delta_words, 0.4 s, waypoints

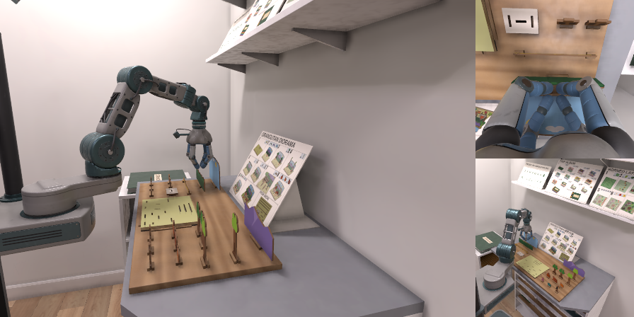R -164 294 1269, 0 100 0, 46 0 89, 15, tips 0 -17 156, 17 0 155, 0 17 155, -17 0 155. Base. Camera 410, 0 20 98, 100 -1 0

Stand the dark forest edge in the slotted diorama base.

R down 19 away 8 cw 1 open 13t500493502i507500502m500507502r493500502 B500500500
